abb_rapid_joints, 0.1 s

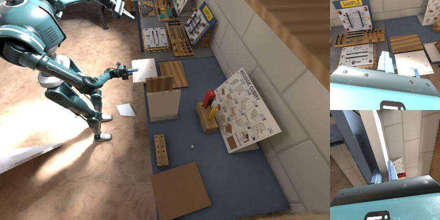R joints 44 10 -104 72 -48 -80 31, 528 -17 881, 100 1 0, 0 0 100, 16. L joints 72 49 -64 121 39 -81 44, 550 179 1172, 80 -5 -60, -24 -94 -24, 0. Torso joints 495. Base. Camera 605 -909 1712, 9 53 -85, 99 -15 1
T_ROB_R: MoveAbsJ [43.9,10.3,-104.5,71.9,-47.8,-80.4,30.6], vmax, fine, tool0;
T_ROB_R: g_MoveTo 15.8;
T_ROB_L: MoveAbsJ [72.3,48.7,-63.9,120.6,39.0,-81.4,43.9], vmax, fine, tool0;
T_ROB_L: g_MoveTo 0.0;
Set_torso [495.1];
Set_base [0.0,0.0,0.0];

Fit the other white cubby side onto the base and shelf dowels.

T_ROB_R: MoveAbsJ [43.9,10.2,-104.6,71.7,-48.4,-80.7,30.9], vmax, fine, tool0;
T_ROB_R: g_MoveTo 0.0;
T_ROB_L: MoveAbsJ [71.4,49.3,-60.4,123.0,47.4,-89.8,52.9], vmax, fine, tool0;
